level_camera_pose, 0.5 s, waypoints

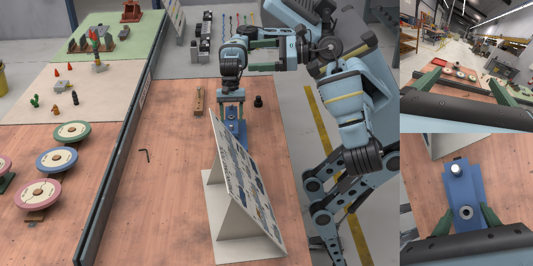R 67 912 1511, -1 96 -28, -100 0 5, 62. L 119 501 1173, -99 7 16, 14 -16 98, 110. Base. Camera 1013, -4 54 84, 100 7 0
R517728628499596472400500505062 L530625543401507516514484598110 B500500500

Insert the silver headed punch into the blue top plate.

R514713634496597476400498506040
